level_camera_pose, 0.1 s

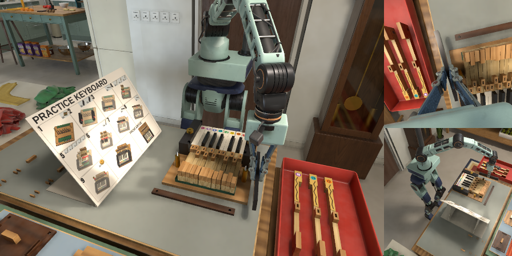R 186 477 515, 1 100 -2, -97 1 26, 9. Base. Camera 579, 0 54 84, 100 0 0
R547619379501600498403501526009 B500500500

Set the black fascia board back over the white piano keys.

R544612383501600499400501507000
